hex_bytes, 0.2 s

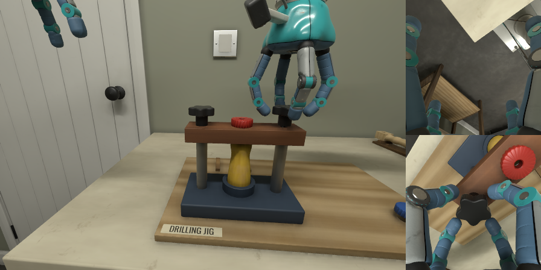R 123 41 266, 1 100 0, 11 0 99, 46, tips 0 -30 123, 30 0 123, 0 30 123, -30 0 123. L -213 -55 226, 0 100 0, 100 0 5, 126, tips 0 73 123, 73 0 123, 0 -73 123, -73 0 123. Base. Camera 216, 0 30 96, 100 0 0

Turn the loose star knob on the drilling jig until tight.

7FB7FA7FF7F07F9249B248008417FD7BC8007FF8007C37FF83B800803800800800800800800000800800800800800800800800800800800800800800800
